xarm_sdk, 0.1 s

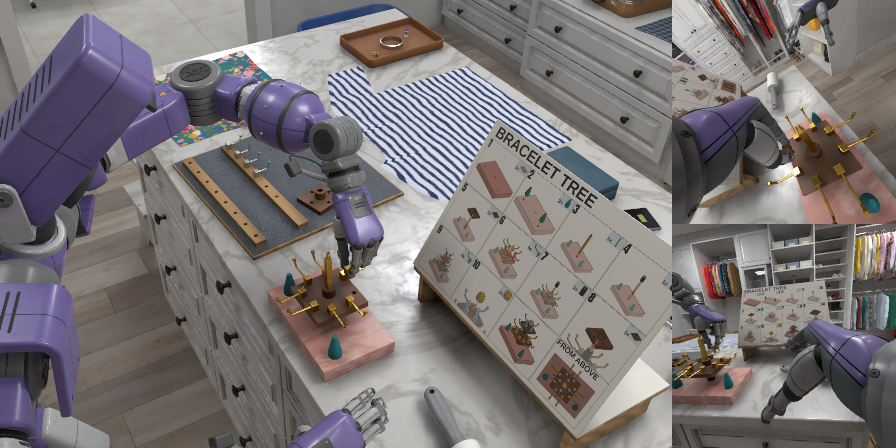R 474 -220 1041, 20 74 -64, 91 11 41, 96, tips 15 -12 123, 21 106 124, 4 106 125, -13 107 122. L 545 79 1036, -10 -1 -100, -38 93 3, 1, tips 15 -34 124, 16 -56 126, 7 -45 63, -10 -43 55. Base. Camera 388 -826 1904, 11 76 -64, 99 -15 0
right.set_servo_cartesian([474.0, -220.3, 1041.4, 147.5, -40.7, 119.6])
right.set_gripper_position(850)
right.move_thumb(15.0, -12.1, 123.1)
right.move_index(21.1, 105.7, 124.2)
right.move_middle(4.0, 106.4, 125.3)
right.move_ring(-12.5, 106.7, 121.6)
left.set_servo_cartesian([544.9, 79.4, 1035.6, 178.3, -5.4, -157.7])
left.set_gripper_position(13)
left.move_thumb(15.0, -34.2, 124.4)
left.move_index(16.2, -56.2, 125.9)
left.move_middle(6.7, -45.1, 62.9)
left.move_ring(-9.9, -42.9, 55.4)
base.move(0.0, 0.0, 0.0)

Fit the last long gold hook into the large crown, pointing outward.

right.set_servo_cartesian([473.7, -220.2, 1041.4, 147.5, -40.8, 119.6])
right.move_thumb(14.9, -12.0, 123.1)
right.move_index(21.1, 105.6, 124.3)
right.move_middle(3.9, 106.3, 125.3)
right.move_ring(-12.6, 106.7, 121.6)
left.set_servo_cartesian([551.9, 71.3, 1018.6, 178.6, -4.9, -157.6])
left.set_gripper_position(0)
left.move_thumb(16.7, -46.2, 121.0)
left.move_index(17.8, -44.8, 122.1)
left.move_middle(6.6, -45.2, 62.8)
left.move_ring(-9.9, -42.9, 55.3)
base.move(0.0, -0.1, 0.0)
